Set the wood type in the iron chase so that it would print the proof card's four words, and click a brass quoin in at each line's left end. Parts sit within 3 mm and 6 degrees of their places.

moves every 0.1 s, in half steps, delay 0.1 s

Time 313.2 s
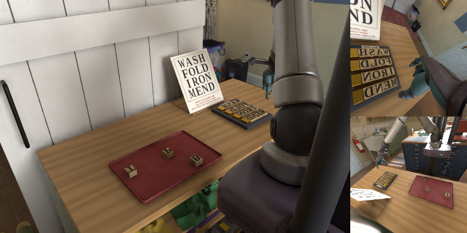C529 R599629526500600500515500599057t515498624i515596625m507544574r490540566l479538559e574521435

done
